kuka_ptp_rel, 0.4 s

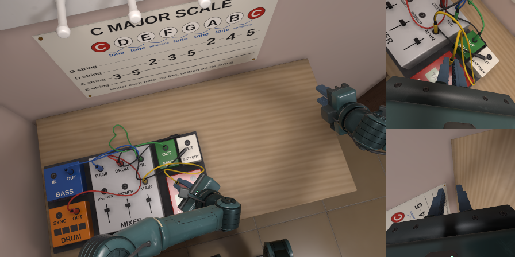R joints 107 54 -97 107 -115 67 -38, 584 -239 231, 70 1 -71, -70 -12 -70, 26. L joints 118 21 -130 121 -113 85 -38, 456 182 100, 53 47 -71, 66 -75 0, 8. Torso joints 386. Base. Camera 347 155 1039, 27 -5 -96, -23 -97 -1

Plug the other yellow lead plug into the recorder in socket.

R: PTP_REL {A1 -0.07, A2 -0.02, A3 -0.03, A4 0.01, A5 -0.08, A6 -0.05, A7 0.06}
L: PTP_REL {A1 -1.13, A2 0.80, A3 0.50, A4 -0.34, A5 -1.04, A6 0.58, A7 -0.56}
L: GRIP(0.0)
